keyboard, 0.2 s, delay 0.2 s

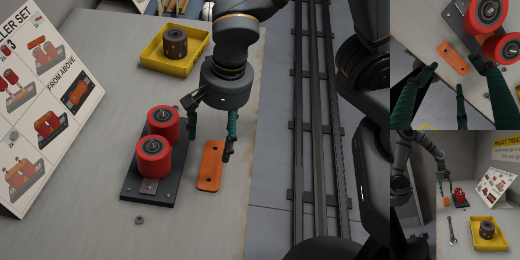R 53 665 593, -6 100 1, -98 -6 16, 91. Base. Camera 757, 1 73 68, 100 -1 0

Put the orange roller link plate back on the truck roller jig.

> f10 l1
